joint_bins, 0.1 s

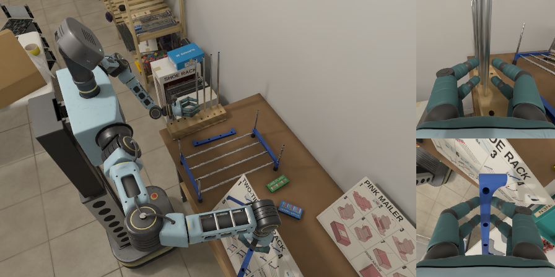R joints 38 102 -44 84 -80 86 -142, 350 -613 328, 0 0 -100, 60 -80 0, 12, tips 18 -14 131, 19 14 131, -19 13 131, -19 -14 130. L joints 36 46 -99 86 101 62 53, 510 182 121, 96 -27 1, -27 -96 0, 20, tips 19 18 131, 19 -18 131, -19 -18 131, -19 18 131. Torso joints 812. Base. Camera 96 -802 1273, 26 53 -81, 89 -45 -1

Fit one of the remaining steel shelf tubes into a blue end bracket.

128 128 128 128 128 128 128 1 128 128 128 128 128 128 128 128 128 128 128 128 128 128 128 128 128 128 128 26 128 126 128 128 130 128 128 129 128 128 127 128 128 128 128 128
